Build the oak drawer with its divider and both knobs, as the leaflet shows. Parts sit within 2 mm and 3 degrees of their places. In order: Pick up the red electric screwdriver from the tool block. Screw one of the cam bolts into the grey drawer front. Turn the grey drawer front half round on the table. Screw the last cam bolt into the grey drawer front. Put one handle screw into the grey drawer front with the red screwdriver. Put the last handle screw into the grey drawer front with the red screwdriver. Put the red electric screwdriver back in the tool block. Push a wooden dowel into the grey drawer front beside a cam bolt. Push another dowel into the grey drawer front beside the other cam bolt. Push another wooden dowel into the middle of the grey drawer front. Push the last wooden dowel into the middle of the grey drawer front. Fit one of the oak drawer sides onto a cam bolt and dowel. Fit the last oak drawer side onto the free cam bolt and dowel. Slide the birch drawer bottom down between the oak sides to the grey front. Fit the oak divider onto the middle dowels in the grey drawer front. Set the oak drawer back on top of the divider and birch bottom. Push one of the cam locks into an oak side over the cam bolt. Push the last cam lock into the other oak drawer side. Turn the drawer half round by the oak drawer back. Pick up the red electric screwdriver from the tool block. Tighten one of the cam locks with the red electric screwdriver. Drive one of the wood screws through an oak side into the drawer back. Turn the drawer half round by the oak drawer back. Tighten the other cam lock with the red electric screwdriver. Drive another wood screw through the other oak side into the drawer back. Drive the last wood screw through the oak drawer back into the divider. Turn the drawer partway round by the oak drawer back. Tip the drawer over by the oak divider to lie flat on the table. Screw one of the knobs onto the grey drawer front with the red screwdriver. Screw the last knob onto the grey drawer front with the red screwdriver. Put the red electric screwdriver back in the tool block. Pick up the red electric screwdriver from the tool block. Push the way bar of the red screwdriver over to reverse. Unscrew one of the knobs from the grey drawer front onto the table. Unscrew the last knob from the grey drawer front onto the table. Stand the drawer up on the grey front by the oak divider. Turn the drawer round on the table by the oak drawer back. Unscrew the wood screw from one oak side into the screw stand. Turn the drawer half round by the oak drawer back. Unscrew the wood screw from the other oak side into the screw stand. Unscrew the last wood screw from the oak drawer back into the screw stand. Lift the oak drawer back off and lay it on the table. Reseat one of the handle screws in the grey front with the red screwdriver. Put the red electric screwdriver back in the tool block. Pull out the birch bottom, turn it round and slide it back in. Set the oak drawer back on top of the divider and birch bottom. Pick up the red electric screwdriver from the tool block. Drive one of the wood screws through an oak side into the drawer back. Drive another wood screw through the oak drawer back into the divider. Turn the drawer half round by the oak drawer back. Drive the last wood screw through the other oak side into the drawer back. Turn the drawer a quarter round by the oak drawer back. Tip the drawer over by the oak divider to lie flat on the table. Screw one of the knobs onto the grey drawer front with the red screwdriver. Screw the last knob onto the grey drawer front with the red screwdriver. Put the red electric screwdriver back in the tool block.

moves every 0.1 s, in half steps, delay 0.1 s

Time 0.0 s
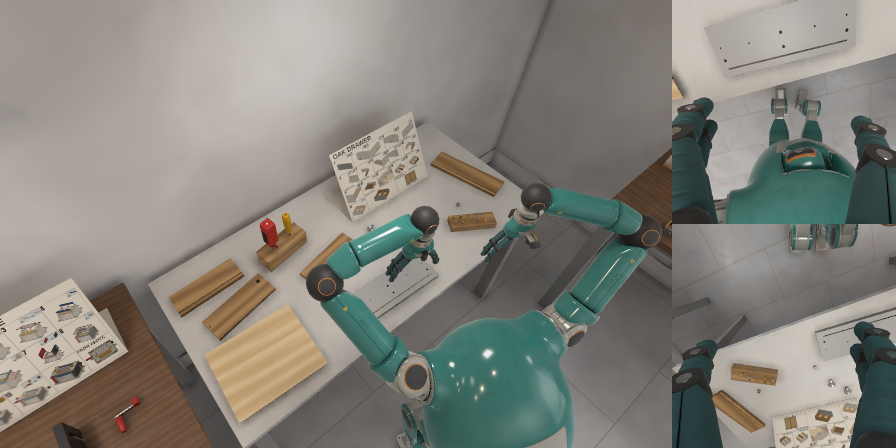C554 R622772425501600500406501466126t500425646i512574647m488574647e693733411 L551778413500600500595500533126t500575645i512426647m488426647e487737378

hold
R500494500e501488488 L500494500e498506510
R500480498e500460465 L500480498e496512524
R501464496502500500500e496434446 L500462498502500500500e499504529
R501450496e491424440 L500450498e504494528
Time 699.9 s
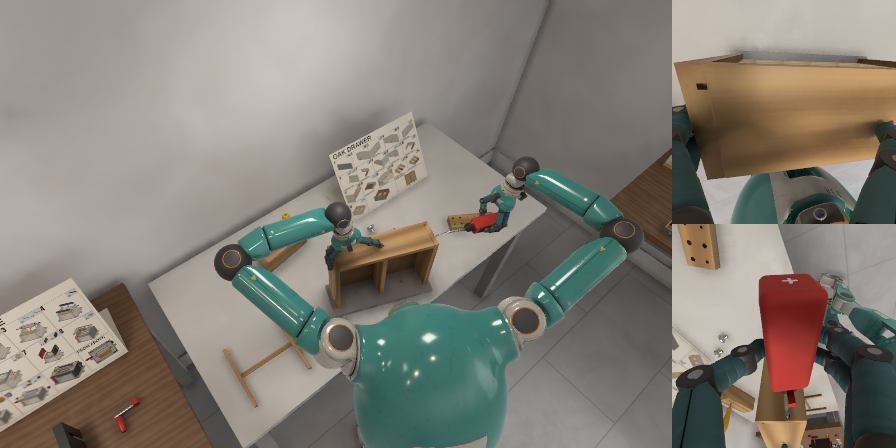C554 R616783459474596493531501405035t500478642i512530647m488529647e671724401 L506786429518598507595481526126t500593634i512421642m488422643e429731390

Li500491495m500494497
Li500491495m500492496
Li500493496m500491495
R496494499 Lm500493495
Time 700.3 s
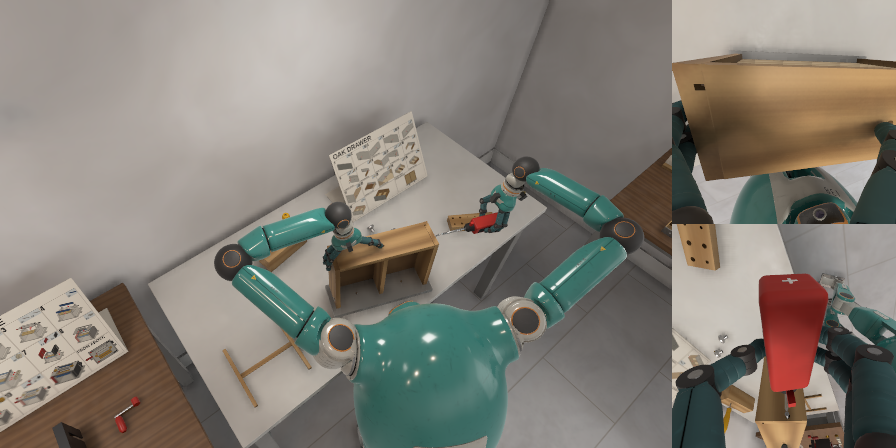C554 R616783459474596493531501405035t500478642i512530647m488529647e672724401 L507786429519598507595480525126t500592634i512412637m488415640e429731390

R495494497
hold
hold
Lm500499500
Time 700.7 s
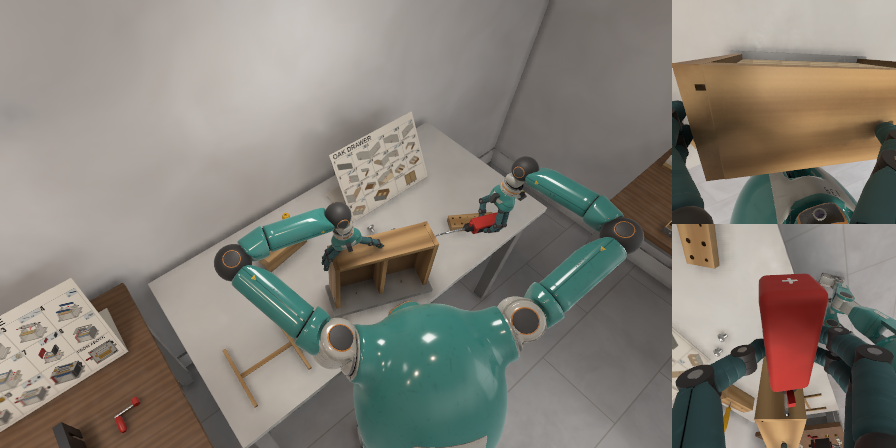C554 R615783459475596493531501405035t500478642i512530647m488529647e671724401 L506786429519598507595480526126t500592634i512409636m488410635e429731390

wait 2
R498498500
hold
R496500499
R494500499
R494500499
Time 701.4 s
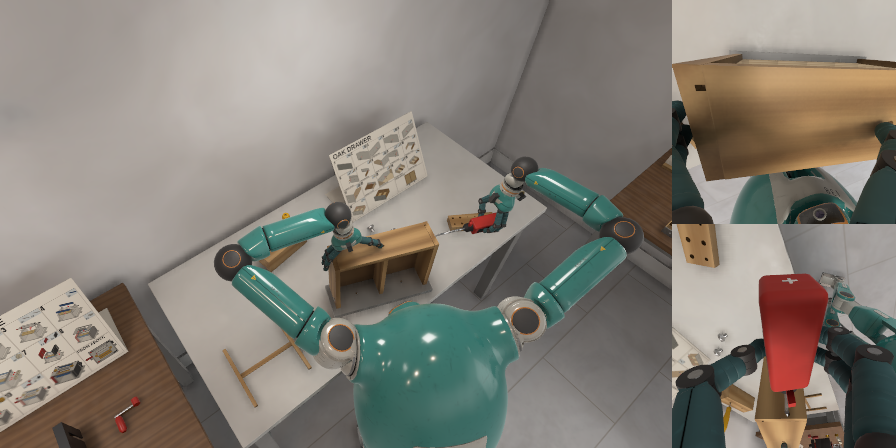C554 R615783459474596493531501405035t500478642i512530647m488529647e671723401 L506786429519598507595480526126t500592634i512409636m488409636e429731390

R496500499
R500498500
hold
hold
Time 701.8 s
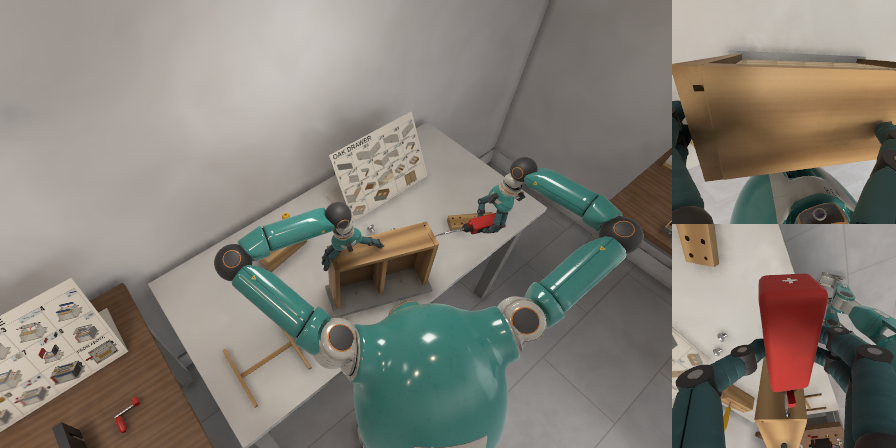C554 R614783459474596493531501405035t500478642i512530647m488529647e671723402 L506786429519598507595480526126t500592634i512409636m488409636e429731390

hold
hold
hold
Lt500500501
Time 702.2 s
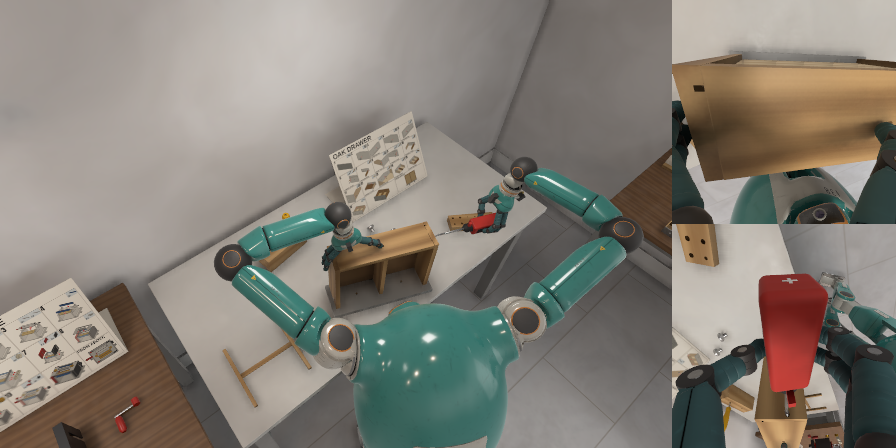C554 R614783458474596493531501405035t500478642i512530647m488529647e671723402 L506786429519598507595480526126t500592634i512409636m488409636e429731390

R494498499
R490498498
R489498495
R489496495 Lt500499500
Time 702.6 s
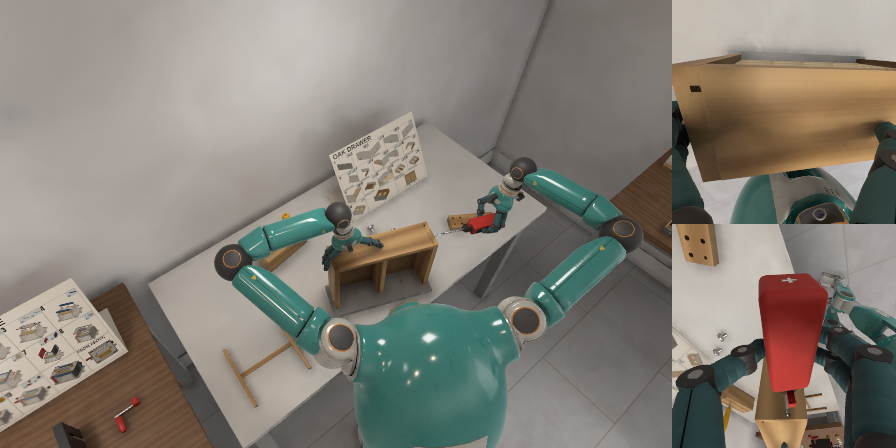C554 R614783458475596493531501405035t500478642i512530647m488529647e671723402 L507786429519598507595480525126t500593635i512409636m488409636e429731390

hold
R492496498
R492498498
R490498498
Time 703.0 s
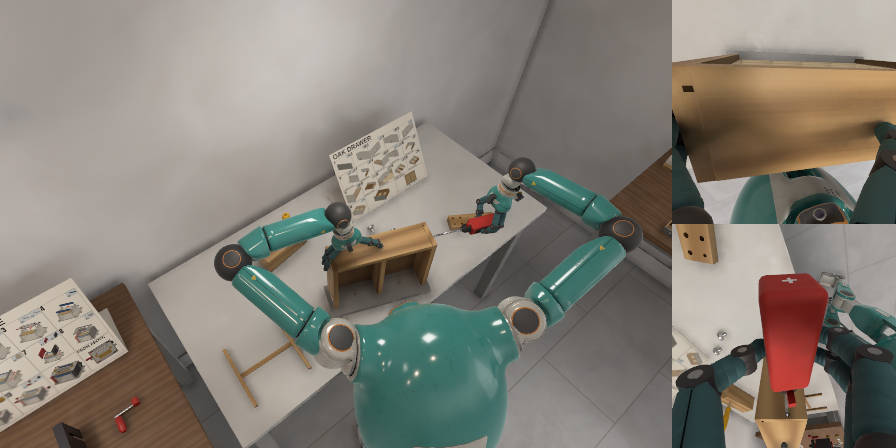C554 R613783458475596493531501405035t500478642i512530647m488529647e671723402 L507786429519598507595480526126t500592634i512409636m488409636e429731390

hold
R492498498
R490498498 Li500501500
hold
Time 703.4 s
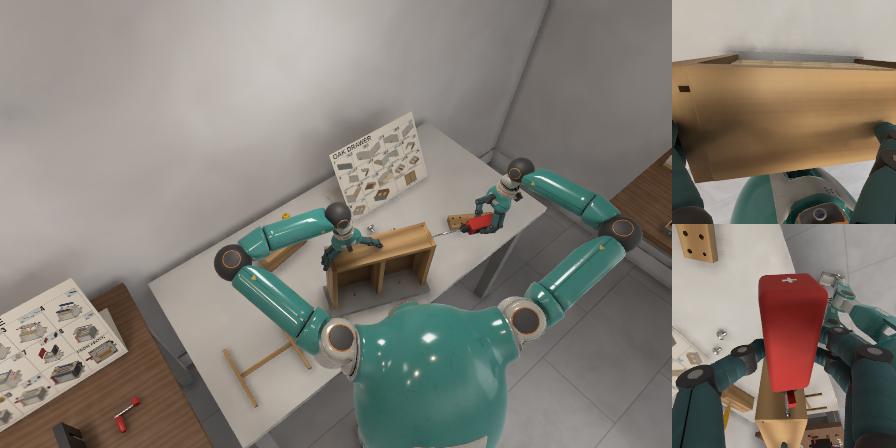C554 R612783458475597493531501405035t500478642i512530647m488529647e671723402 L506786429519598507595480526126t500592634i512408635m488408635e429731390

R493496496
Lm500502501
Li500502501
hold
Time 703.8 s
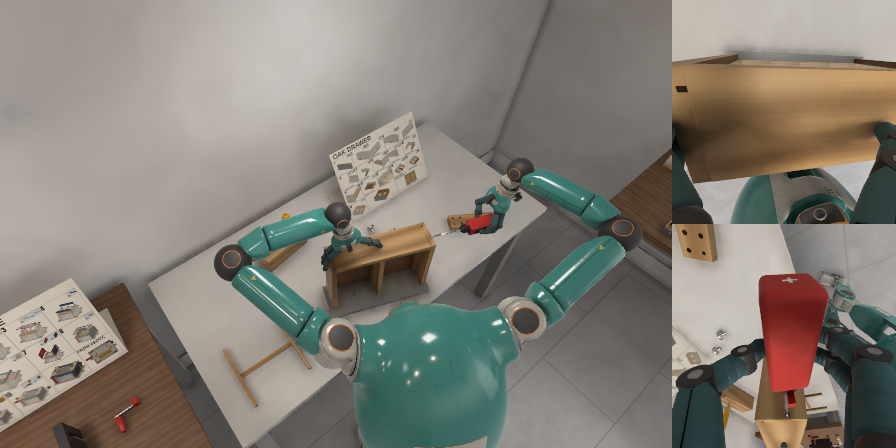C554 R612783458475597493531501405035t500478642i512530647m488529647e670723402 L506786429519598507595480526126t500592634i512408635m488408635e429731390

R494498499
R492498498 Li500502501m500502501
R488498497 Lm500503502
R486498497 Li500502502
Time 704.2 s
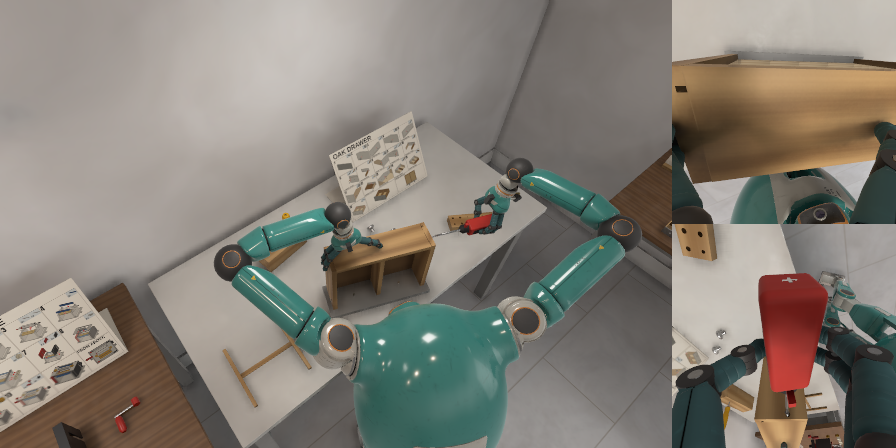C554 R611783458475597493531501405035t500478642i512530647m488529647e670723402 L506786429519598507595480526126t500592634i512409635m488408635e429731390

R484496496
R484496496
Li500505503m500505503
R486498497
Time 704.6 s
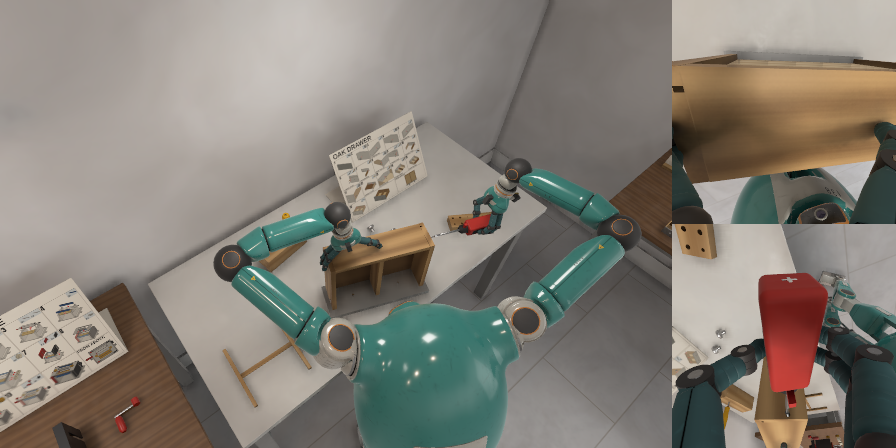C554 R610783457475597493531501405035t500478642i512530647m488529647e670723403 L506786429518598507595481526126t500592634i512406634m488407634e429731389

R484498496 Li500506504m500506504
R485496494 Li500506504
R485496494 Lm500506504
R482496496 Li500507505m500507505
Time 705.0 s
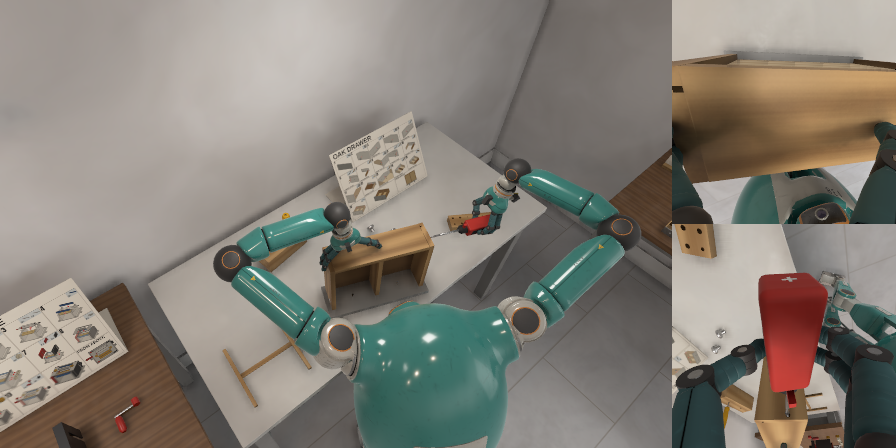C554 R610783457475597493531501405035t500478642i512530647m488529647e670723403 L506786429518598507595481526126t500592634i512407634m488407634e429731389

Li500508505m500508505
hold
Li500510506m500510506
Lm500510506
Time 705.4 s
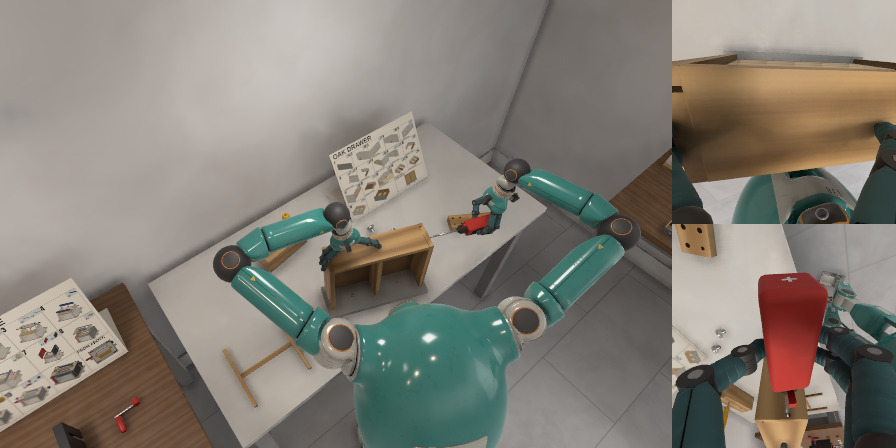C554 R609783457475597493531501405035t500478642i512530647m488529647e670723403 L505786429518598506595481526126t500592634i512406634m488406634e429731389

Lt500500499i500510506m500510506
Lm500511506
Li500511507m500511507
hold
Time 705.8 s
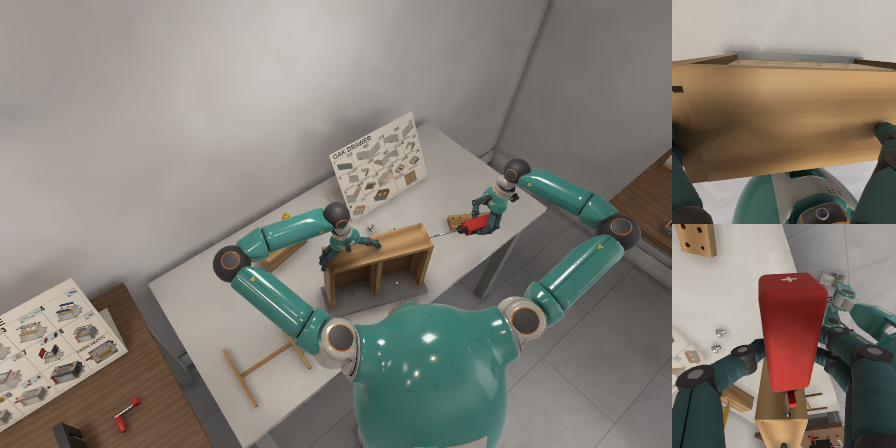C554 R609783457475597493531501405035t500478642i512530647m488529647e670723403 L505786428518598506595481526126t500592634i512407634m488408634e428731389

Lt500500501i500511507m500511507
hold
Li500512507
Lm500512507
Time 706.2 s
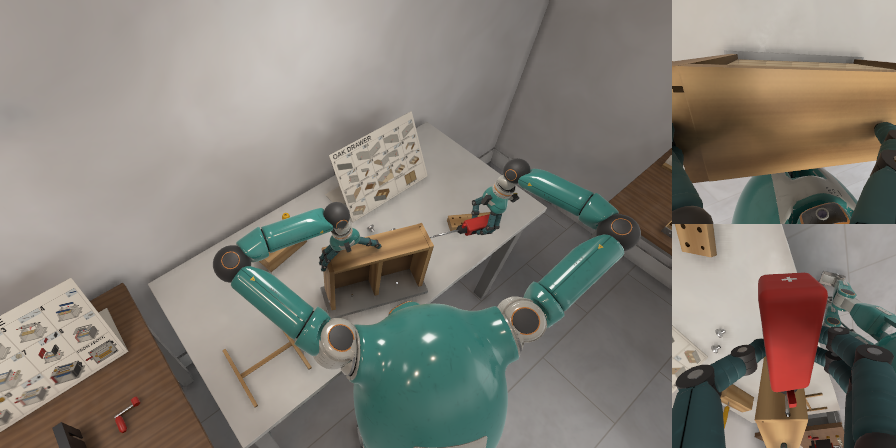C554 R609783457475597493531501405035t500478642i512530647m488529647e670723403 L505786428518598506595481526126t500592634i512407634m488407634e429731389

Li500513508m500513508
hold
Lm500513508
Lm500513508
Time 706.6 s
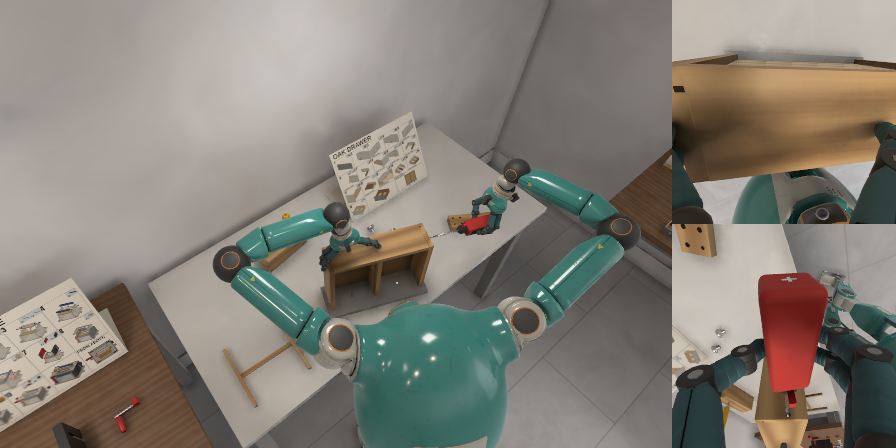C554 R609783457475597493531501405035t500478642i512530647m488529647e670723403 L505786428518598506595481526126t500592634i512408635m488408634e428731389

Li500513508m500513508
Lm500514508
hold
Li500513507
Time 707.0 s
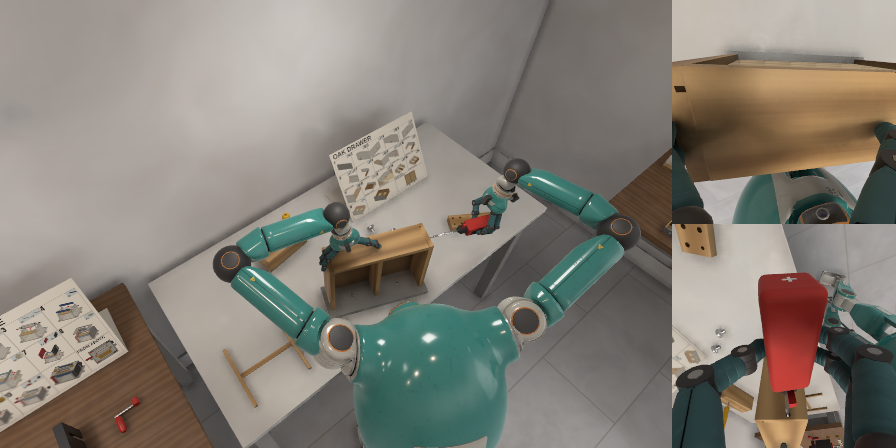C554 R609783457475597493531501405035t500478642i512530647m488529647e670723403 L505786428518598506595481526126t500592634i512408635m488408635e429731389

Li500514507
hold
hold
Li500512507
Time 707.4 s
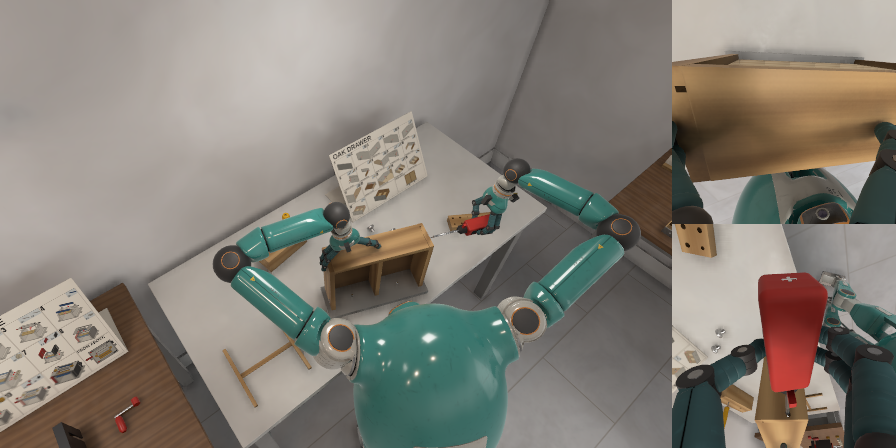C554 R609783457475597493531501405035t500478642i512530647m488529647e670723403 L505786428518598506595481526126t500592634i512410636m488409635e429731389

hold
hold
Li500512507
R485498494
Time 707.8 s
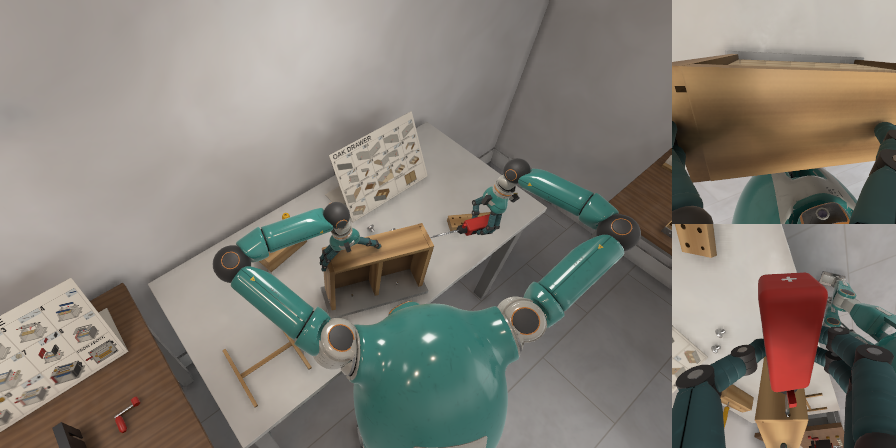C554 R609783457475597493531501405035t500478642i512530647m488529647e670723403 L505786428518598506595481526126t500592634i512410635m488409635e429731389

R483498494 Li500511507m500514508
hold
R483496494
hold
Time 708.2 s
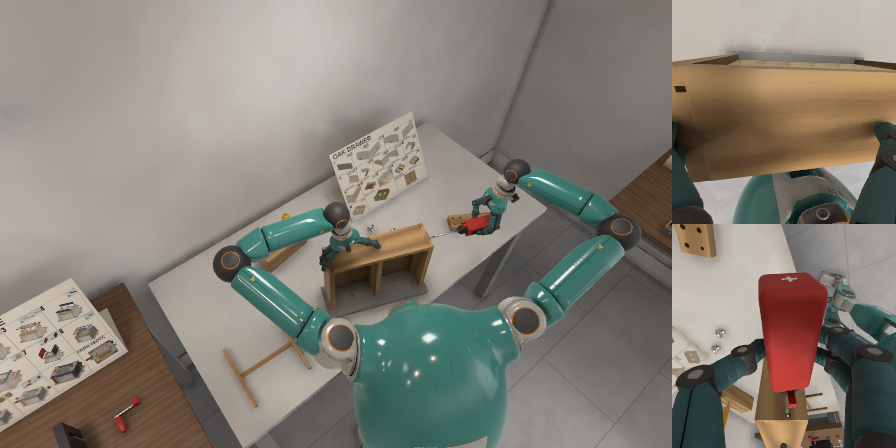C554 R609783457475597493531501405035t500478642i512530647m488529647e670723403 L505786428518598506595481526126t500592634i512408635m488409635e428731389

Li500513507
R483498494
hold
hold
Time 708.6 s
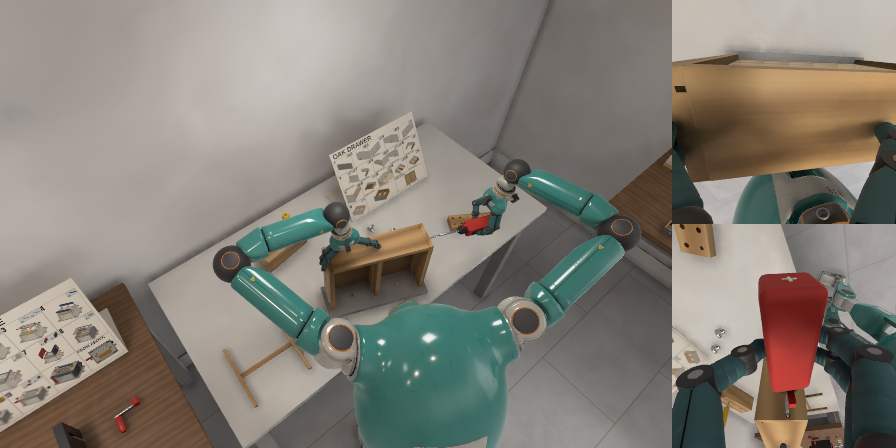C554 R609783457475597493531501405035t500478642i512530647m488529647e670723403 L505786428518598506595481526126t500592634i512409635m488409635e428731389

R482496496
hold
hold
R483498494
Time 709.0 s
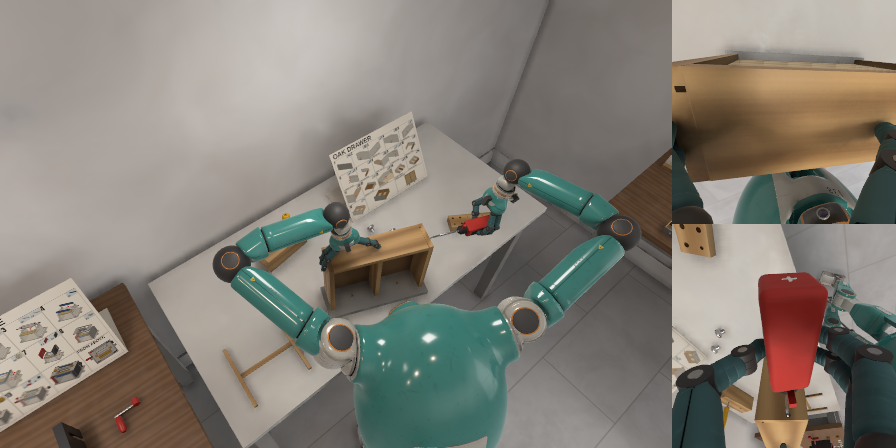C554 R609783457475597493531501405035t500478642i512530647m488529647e670723403 L505786428518598506595481526126t500592634i512409635m488409635e428731389

hold
R483498494
hold
Lm500515508
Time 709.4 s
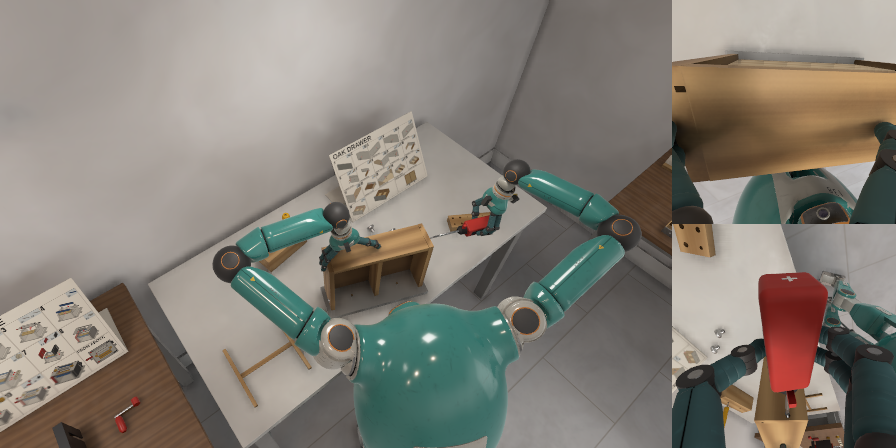C554 R609783456475597493531501405035t500478642i512530647m488529647e670723403 L505786428518598506595481526126t500592634i512409635m488409635e428731389

R483496494
Lt500500499
hold
hold
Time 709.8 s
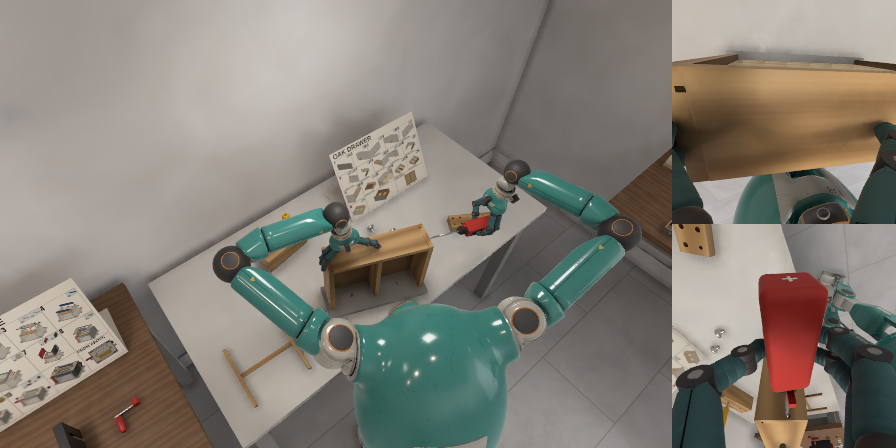C554 R609783456475597493531501405035t500478642i512530647m488529647e670723403 L505786428518598506595481526126t500592634i512409635m488409635e428731389

Lt500500501
hold
hold
R483498494
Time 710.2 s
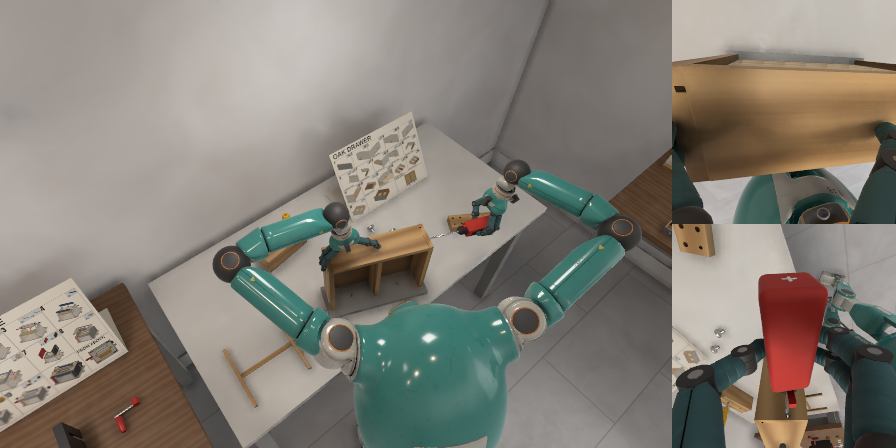C554 R609783456475597493531501405035t500478642i512530647m488529647e670723403 L505786428518598506595481526126t500592634i512409635m488409635e428731389

hold
Lm500515509
hold
R483498494 Li500513508
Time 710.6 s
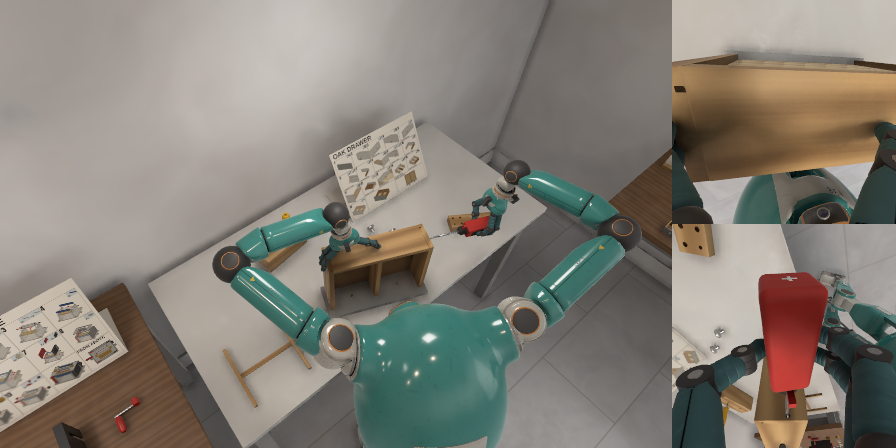C554 R609783456476597493531501405035t500478642i512530647m488529647e670723403 L505786428518598506595481526126t500592635i512409635m488409635e428731389

Lt500500499
hold
Lm500517509
hold
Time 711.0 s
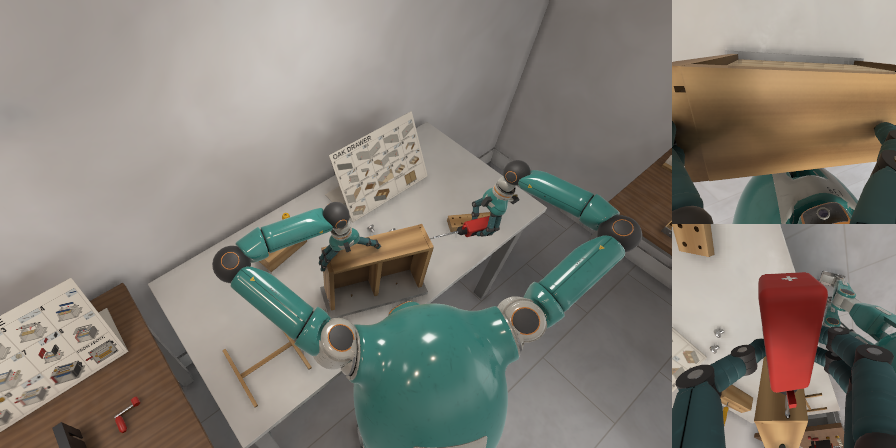C554 R609783456475597493531501405035t500478642i512530647m488529647e670723402 L505786428518598506595481526126t500592634i512408635m488408635e428731389

hold
Lt500500501m500517509
Li500514508
Li500515508
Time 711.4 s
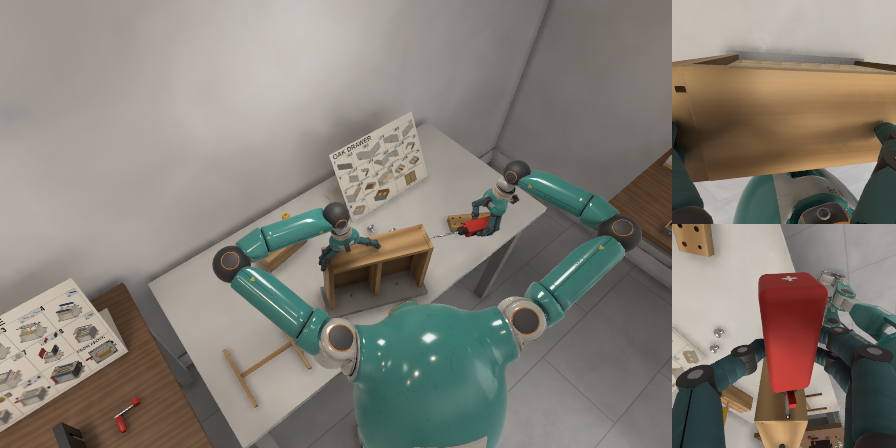C554 R609783456475597493531501405035t500478642i512530647m488529647e670723402 L505786428517598506595481526126t500592634i512408635m488409635e428731389

hold
hold
Lm500516509
Lt500499500
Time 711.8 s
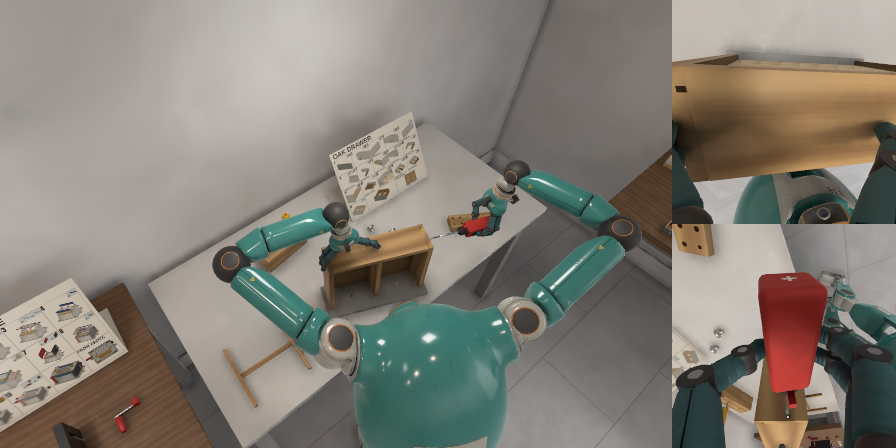C554 R609783456475597493531501405035t500478642i512530647m488529647e670723402 L505786428518598506595481526126t500592634i512409635m488409635e428731389

hold
hold
hold
hold
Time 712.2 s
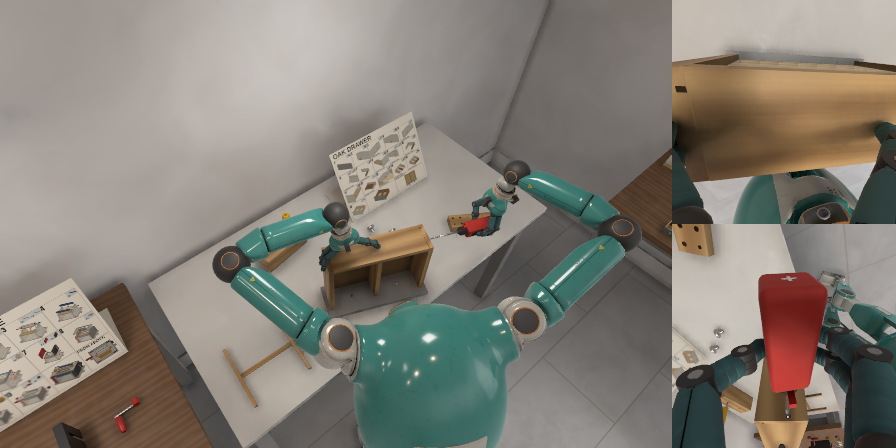C554 R609783456475597493531501405035t500478642i512530647m488529647e670723402 L505786428518598506595481526126t500592634i512409635m488409635e428731389

hold
hold
hold
hold
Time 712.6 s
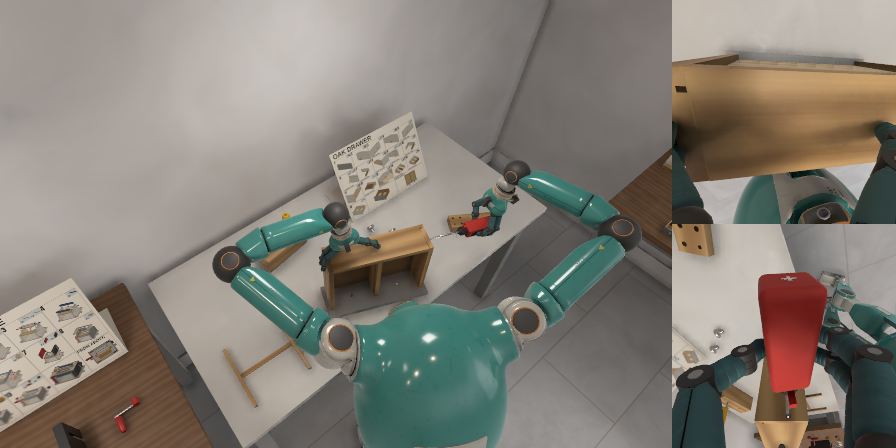C554 R609783456476597493531501405035t500478642i512530647m488529647e670723402 L505786428518598506595481526126t500592634i512409635m488409635e428731389

Li500513507
hold
hold
hold
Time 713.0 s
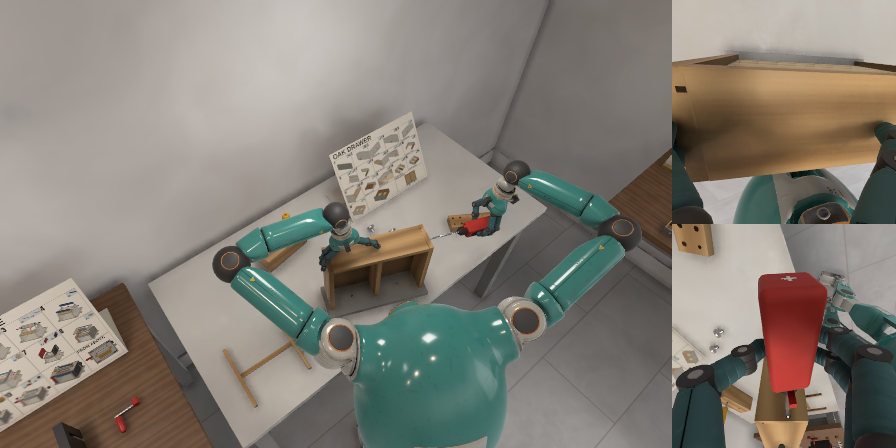C554 R609783456476597493531501405035t500478642i512530647m488529647e670723402 L505786428518598506595481526126t500592634i512409635m488409635e428731389

Lm500517510
hold
hold
R488496497 Lt500500501
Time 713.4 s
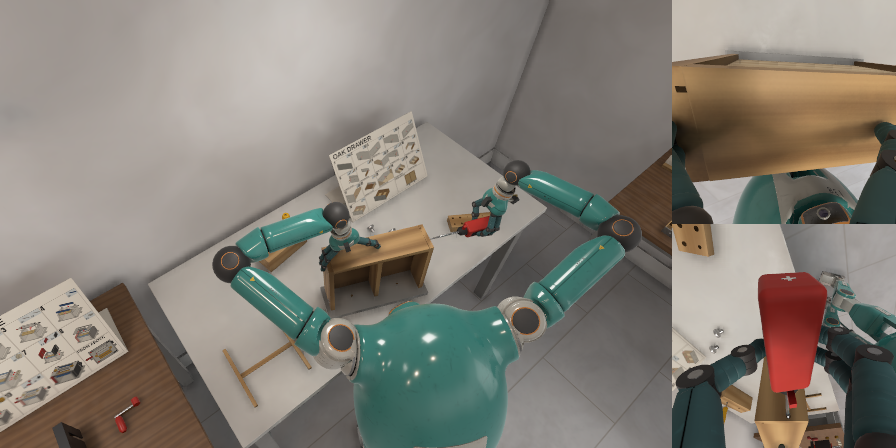C554 R609783456476597493531501405035t500478642i512530647m488529647e670723402 L505786428518598506595481526126t500592634i512409635m488408635e428731389

R492496498
R498498500 Lm500518510
R506498501 Li500512507
R511498505 Li500511506
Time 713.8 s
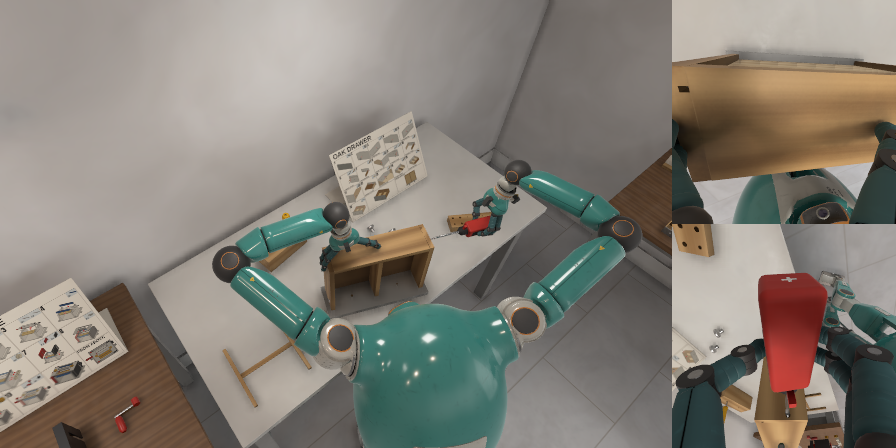C554 R610783456475597493531501405035t500478642i512530647m488529647e671723402 L505786428518598506595481526126t500592635i512412637m488410636e428731389

R515498506 Li500509506m500516508
R512500503 Li500506504m500513506
R510500502 Lt500500499i500503502m500509504
Li500501500m500505502
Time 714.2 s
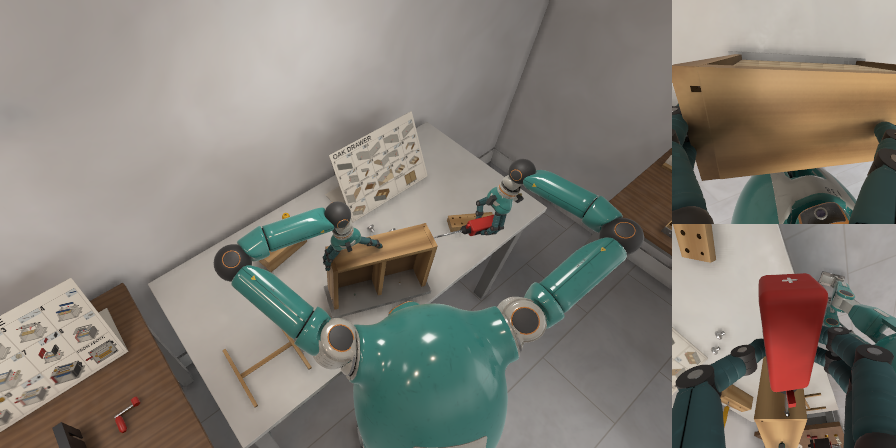C554 R612783457474596493531501405035t500478642i512530647m488529647e672724401 L506786429518598506595481526126t500592635i512417640m488418641e429731390

Li500499499m500502501
Li500497498m500500499
Li500495497m500498499
Li500495497m500497498
R504498501 Li500495497m500496498
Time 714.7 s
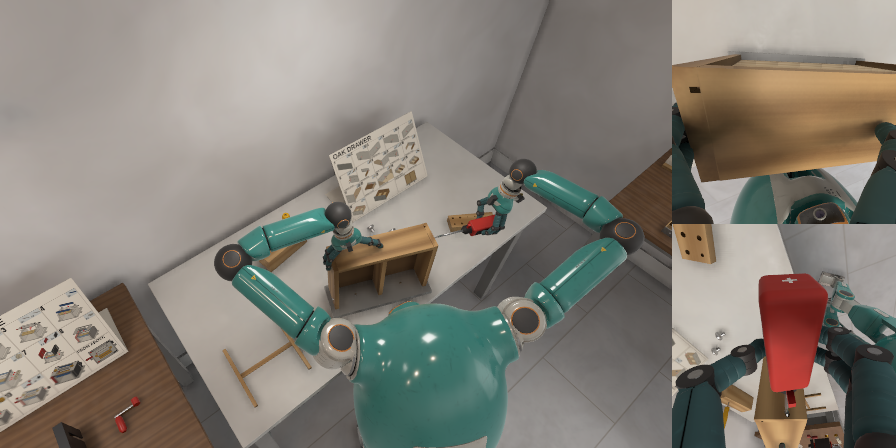C554 R613783457474596493531501405035t500478642i512530647m488529647e672724401 L506786429518598507595481526126t500592634i512414638m488417639e429731390

R506498501 Li500496498m500496498
R508498502 Lm500495498
R508498502 Lm500496497
R508498502 Lm500497498
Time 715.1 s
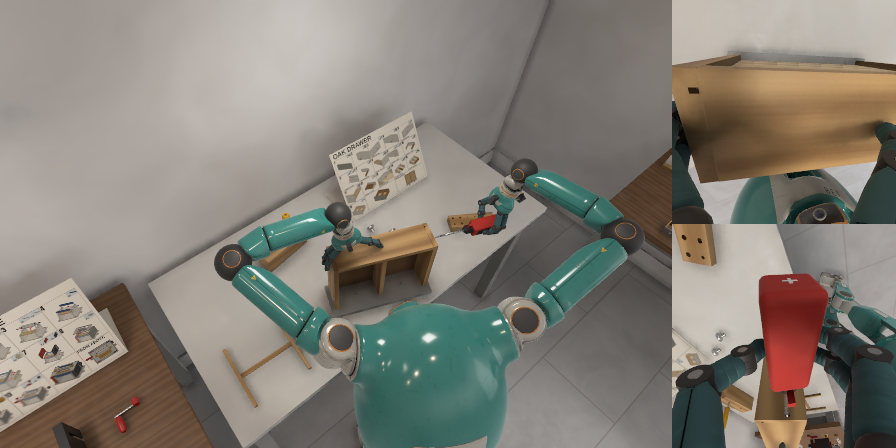C554 R614783457474596493531501405035t500478642i512530647m488529647e672724401 L507786429518598507595480525126t500592634i512409636m488412637e429731390

R506498501
hold
hold
L498494500
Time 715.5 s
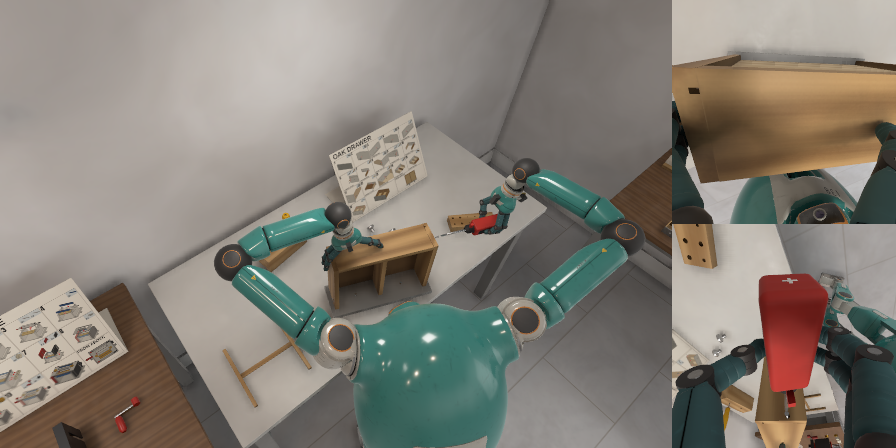C554 R615783457474596493531501405035t500478642i512530647m488529647e672724400 L506786429519598507595480526126t500592634i512409636m488410636e429731390

L496486499
R500498500 L493472496
L489460495
L488450497
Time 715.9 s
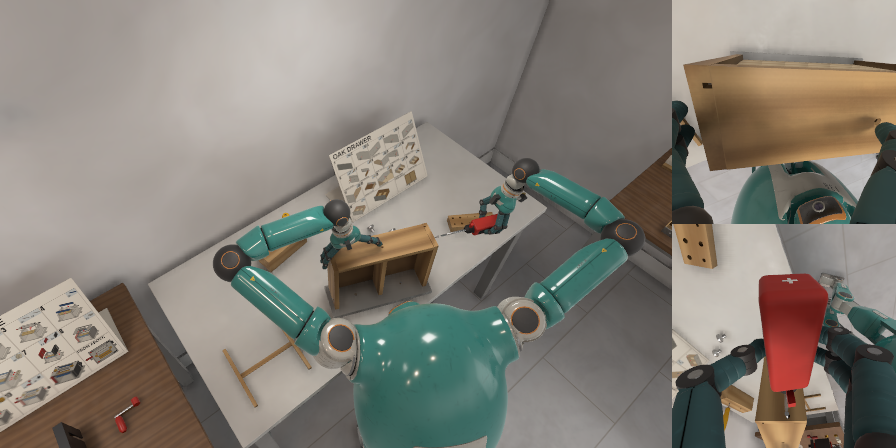C554 R615783457474596493531501405035t500478642i512530647m488529647e672724400 L505782428518598507595480525126t500592634i512409636m488410636e429730389

L488448497
L493456496
L495470497
L498486500
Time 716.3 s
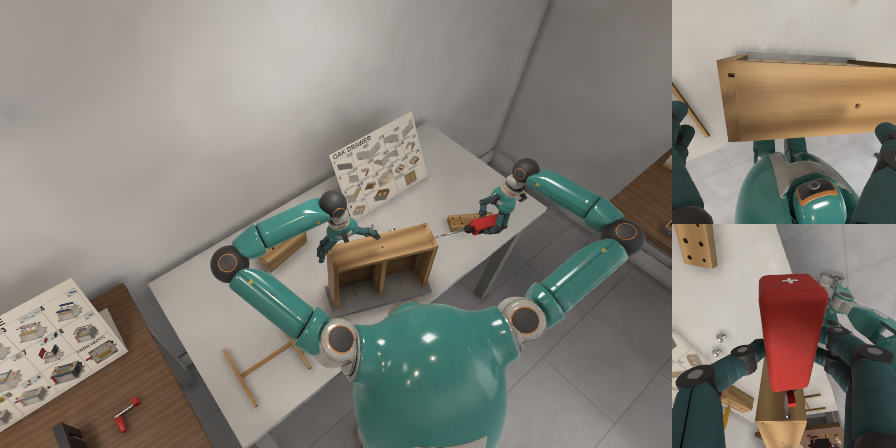C554 R615783457474596493531501405035t500478642i512530647m488529647e672724400 L503772428518598507595480526126t500592634i512409636m488410636e428727386

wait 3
R500498500
hold
hold
L500502500
hold
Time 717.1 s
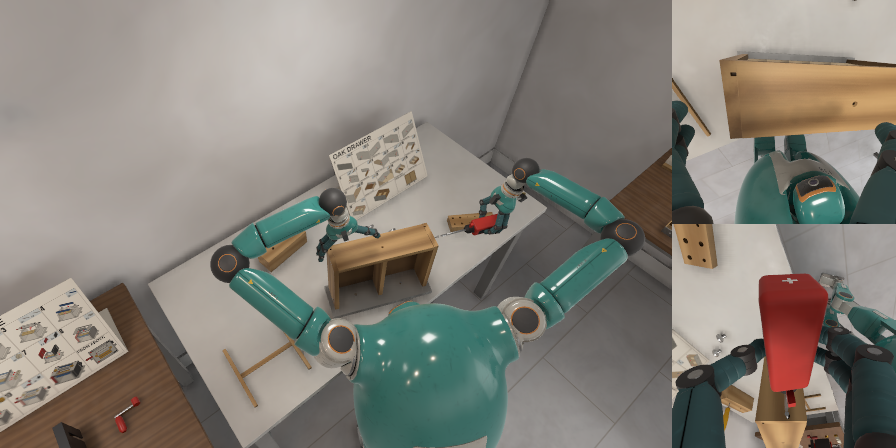C554 R615783458474596493531501405035t500478642i512530647m488529647e672724400 L503771428518598507595480525126t500592634i512409636m488410636e429727386

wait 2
Lt500499501i500501500
Lt500495504i500505503m500504503
Lt500489508i500511507m500510507
Lt500486510i500514510m500515510
Lt500487508i500513508m500513508
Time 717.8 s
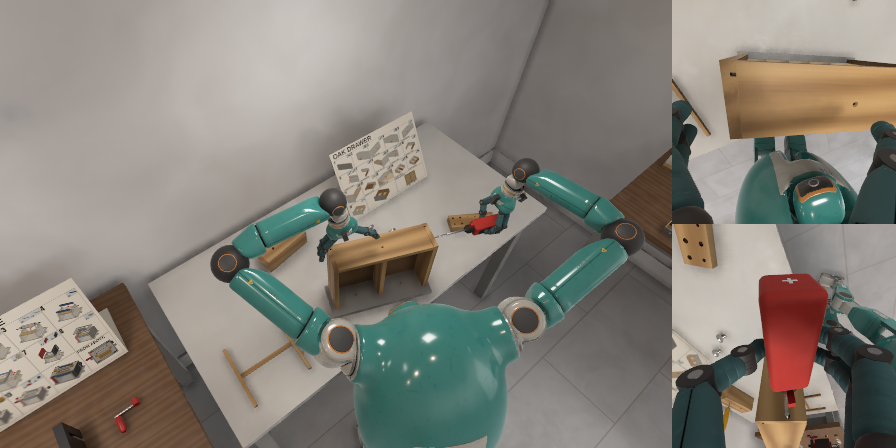C554 R615783458474596493531501405035t500478642i512530647m488529647e672724401 L503771428518598507595480525126t500590636i512412637m488411637e429727386

hold
Lt500496502
hold
Lm500501501
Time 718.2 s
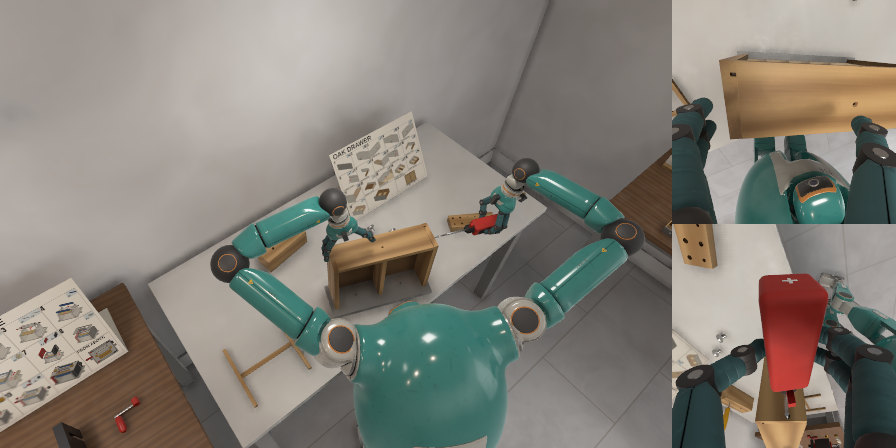C554 R615783458474596493531501405035t500478642i512530647m488529647e672724401 L503771428518598507595480525126t500575646i512426646m488425646e429727386

L504496501500504500500t500495500i500506501m500507501
L516490504500510500500m500506501
L535480510501524502500i500505500m500505500
L554468517503540505500t500497499i500504499m500504499e549480553
L569460522504550507500t500497500
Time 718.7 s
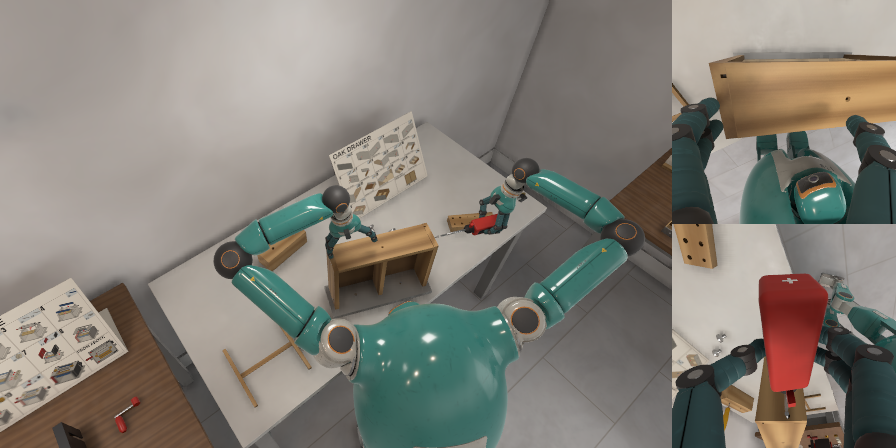C554 R615783457475596493531501405035t500478642i512530647m488529647e672724401 L507769429518598505597481517121t500570646i512432647m488432647e432726390

L577458522504554507500t500498500i500499500m500499500
L579466523503556507500t500491502i500507502m500507502
L579472523503556507500t500499500i500501500m500501500
L581482523504558507500t500495501i500506501m500507501
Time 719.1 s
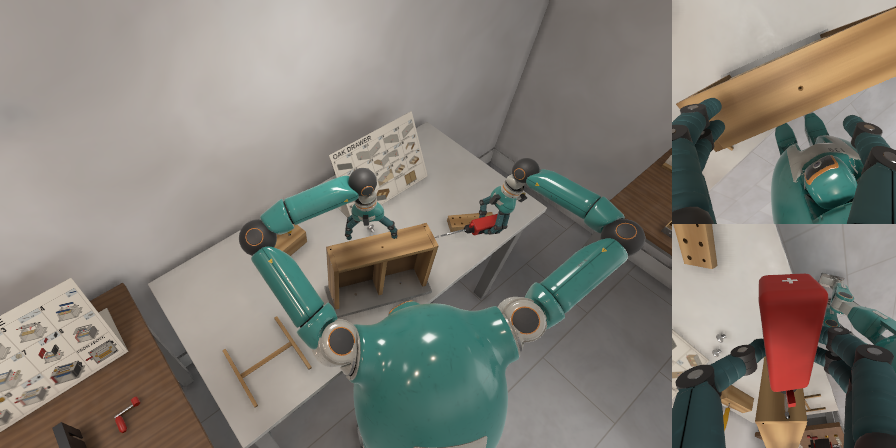C554 R615783458475596493531501405035t500478642i512530647m488529647e672724401 L522760433514599501597486478114t500566646i512434647m488434647e447722404

L581490523504556507500t500503499i500498499m500498499e588492545
L579500523504556507500e587496539
L579510523504556507500e590502536
L579520523505558505500e587508531
